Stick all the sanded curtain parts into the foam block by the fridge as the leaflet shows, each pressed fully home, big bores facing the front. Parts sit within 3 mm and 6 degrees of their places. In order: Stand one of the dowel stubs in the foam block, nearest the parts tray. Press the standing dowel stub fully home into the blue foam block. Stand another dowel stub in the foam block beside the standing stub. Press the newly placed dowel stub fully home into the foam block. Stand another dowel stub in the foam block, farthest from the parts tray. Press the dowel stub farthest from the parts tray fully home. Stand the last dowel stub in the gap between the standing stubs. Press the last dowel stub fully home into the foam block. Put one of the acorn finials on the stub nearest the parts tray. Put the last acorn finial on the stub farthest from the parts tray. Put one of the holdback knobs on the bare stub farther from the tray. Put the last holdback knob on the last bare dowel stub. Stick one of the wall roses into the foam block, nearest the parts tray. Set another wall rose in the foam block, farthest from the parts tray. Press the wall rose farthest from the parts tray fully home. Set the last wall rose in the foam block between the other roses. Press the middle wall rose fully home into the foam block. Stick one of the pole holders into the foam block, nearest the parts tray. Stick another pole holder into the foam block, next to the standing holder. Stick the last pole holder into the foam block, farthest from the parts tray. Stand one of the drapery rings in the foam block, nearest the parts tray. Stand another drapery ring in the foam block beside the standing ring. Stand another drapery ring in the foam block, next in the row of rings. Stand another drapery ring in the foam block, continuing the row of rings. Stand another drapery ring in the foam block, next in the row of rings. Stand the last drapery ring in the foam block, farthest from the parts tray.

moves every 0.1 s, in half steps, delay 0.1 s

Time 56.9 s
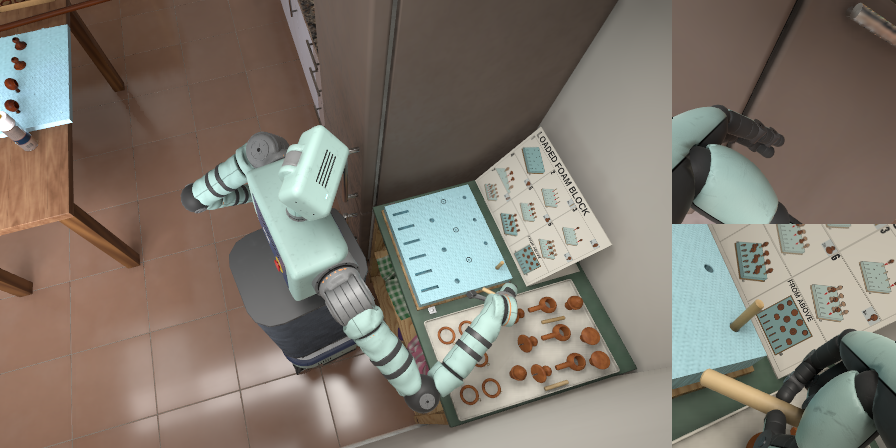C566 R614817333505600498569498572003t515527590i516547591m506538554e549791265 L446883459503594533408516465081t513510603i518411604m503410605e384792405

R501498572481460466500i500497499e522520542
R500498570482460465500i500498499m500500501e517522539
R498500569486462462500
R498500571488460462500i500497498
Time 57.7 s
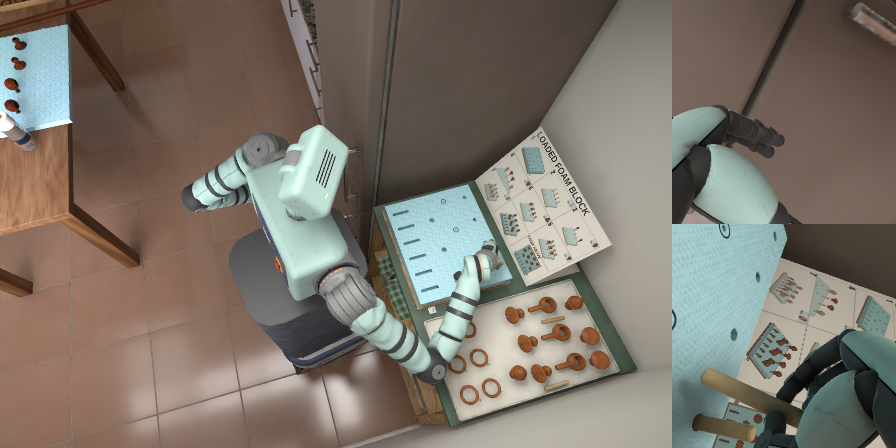C566 R617817365562578495512497599002t515528590i516547591m506538554e555800282 L446883459503594533408516465081t513510603i518411604m503410605e384792405

R501504564504460460500
R502506562506462461500
R502510545507472471500
R501516527506482484500
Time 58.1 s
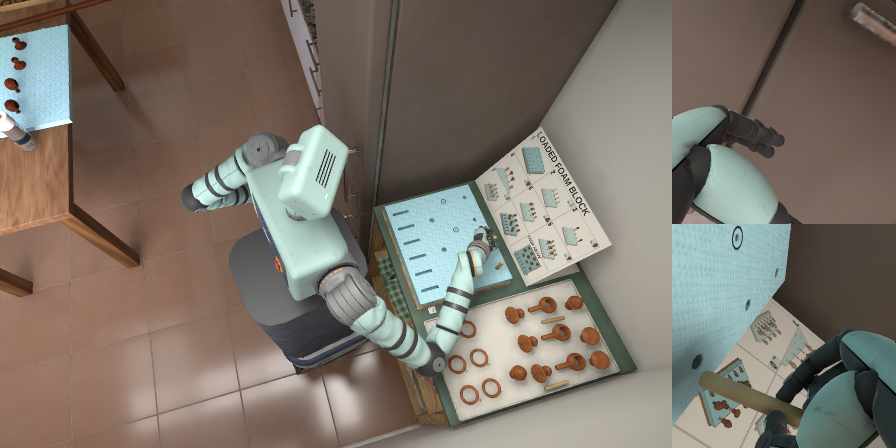C566 R618817380581556518481496598002t514528590i516547592m506537553e556802286 L446883459503594533408516465081t513510603i518411604m503410605e384792405

R501512512502490493500i501496498
R501502502501498498500t501503499i500498499m500500501
Rt501502499m500500502
Rm500500503
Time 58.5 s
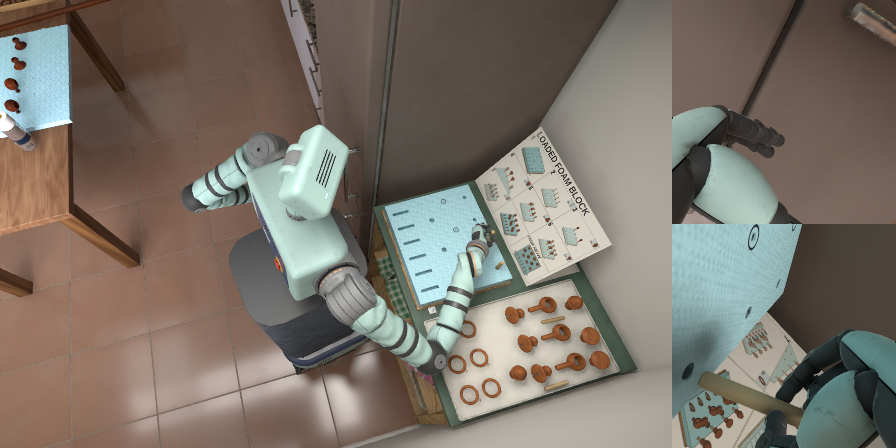C566 R618820384583549526473496596002t514528590i516547592m506537553e556802286 L446883459503594533408516465081t513510603i518411604m503410605e384792405

hold
hold
hold
R498498499
hold
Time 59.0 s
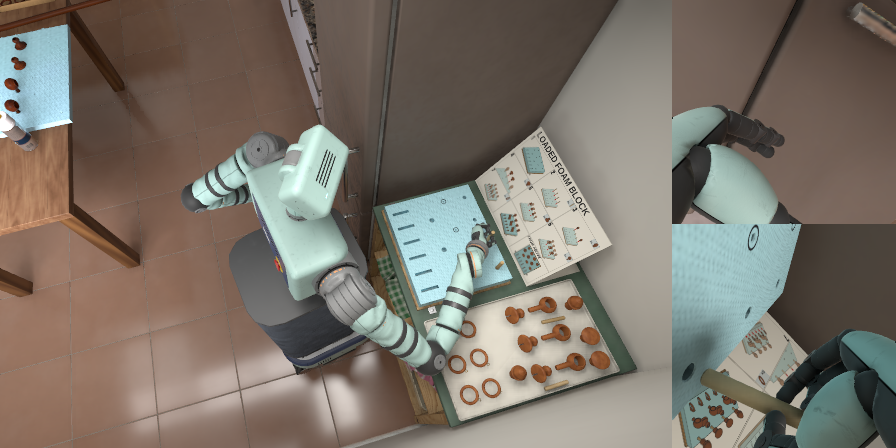C566 R618820384583549526473495596003t515527590i515547592m506537556e556802286 L446883459503594533408516465081t513510603i518411604m503410605e384792405

hold
hold
R501502498t500504499i500497499
R501506496499500498500
R501504498i501496498m500500499
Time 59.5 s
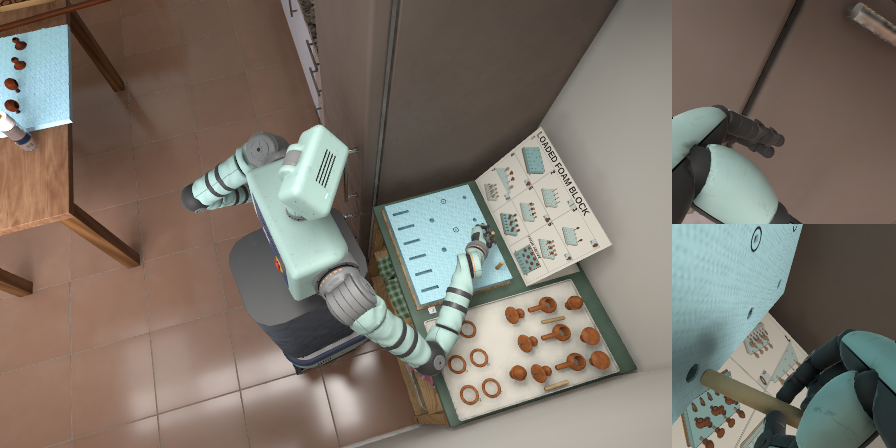C566 R618820383583549526473496596003t515527590i515547592m506537556e556802286 L446883459503594533408516465081t513510603i518411604m503410605e384792405

hold
hold
Rt501504498
hold
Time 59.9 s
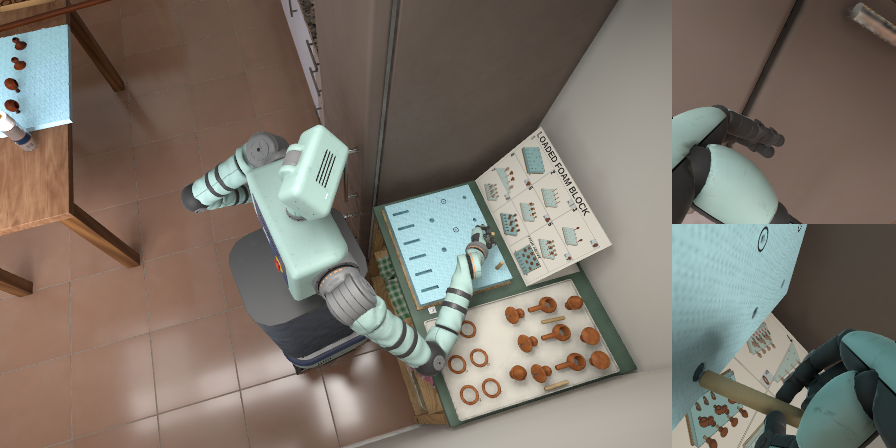C566 R618821383584548526473496596002t514528591i516547592m506537555e555803286 L446883459503594533408516465081t513510603i518411604m503410605e384792405

hold
R498498499504500501500
R498500499509500502500
R498504501506500500500
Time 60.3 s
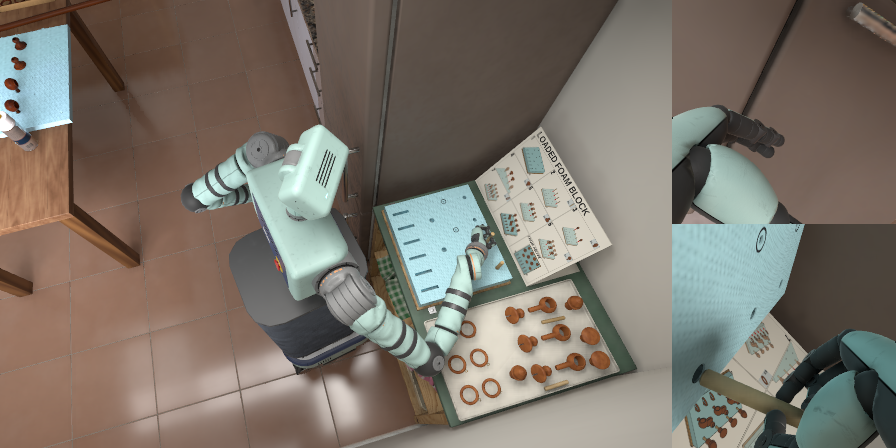C566 R618821383584548527473494596002t515528590i516547592m506537555e555803286 L446883459503594533408516465081t513510603i518411604m503410605e384792405

R498506501
R500506500
R500506500
hold
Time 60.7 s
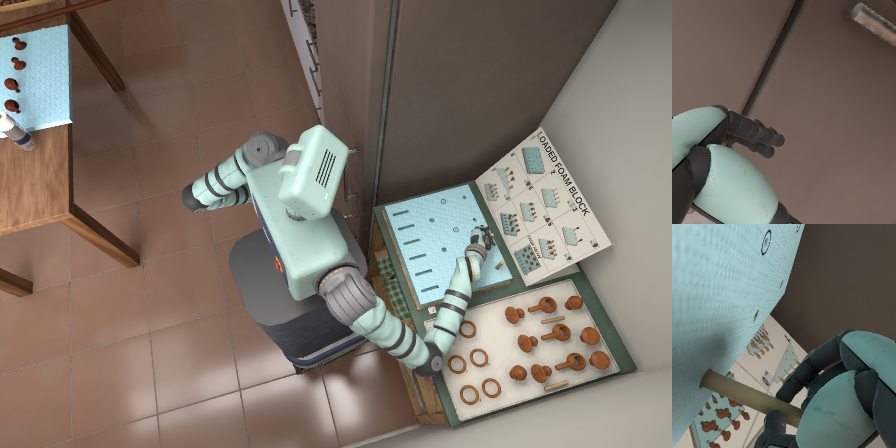C566 R618823383584547528473492596002t515528590i516547592m506537555e554804286 L446883459503594533408516465081t513510603i518411604m503410605e384792405

hold
hold
R500504500
R500512500
R498516501
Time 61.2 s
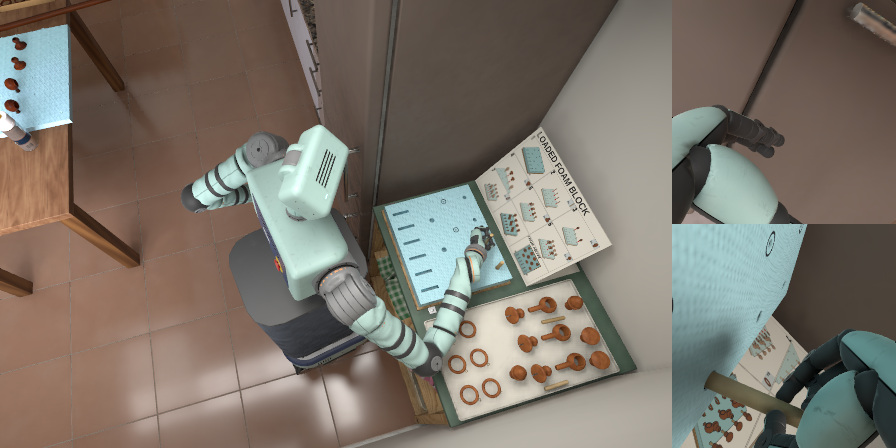C566 R618824383584547528473492596002t515528590i516547592m506537555e554804286 L446883459503594533408516465081t513510603i518411604m503410605e384792405

R498514501
R500506500
hold
hold
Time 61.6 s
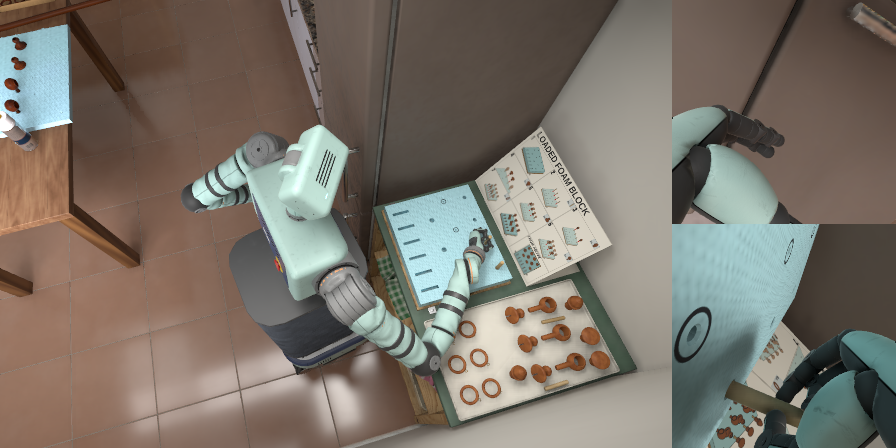C566 R618827383584547528473492596002t515528590i516547592m506537555e553805286 L446883459503594533408516465081t513510603i518411604m503410605e384792405

Rt500503499i500497499
Rt500501500i500499500
Rt500499500i500501500
Rt500499500
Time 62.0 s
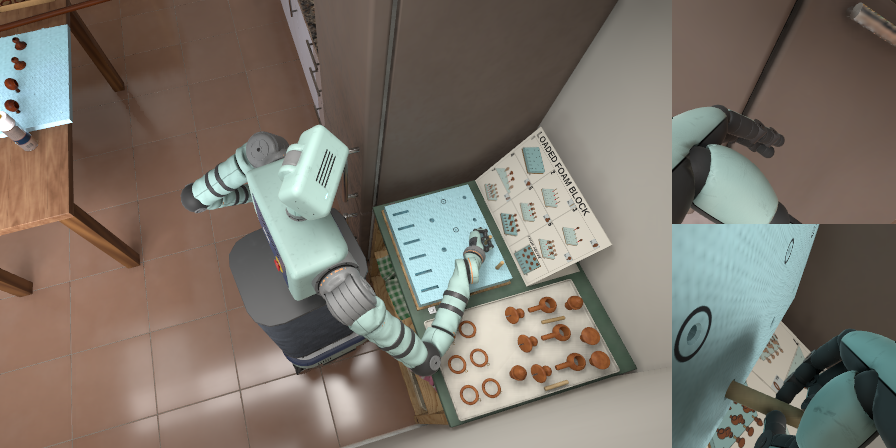C566 R618827383584547528473492596003t514527591i515548592m506537555e553805286 L446883459503594533408516465081t513510603i518411604m503410605e384792405

Rt500498499i500502499
Rt500497500i500503500
Rt500496500i500504500
Rt500498500i499505500m500500502
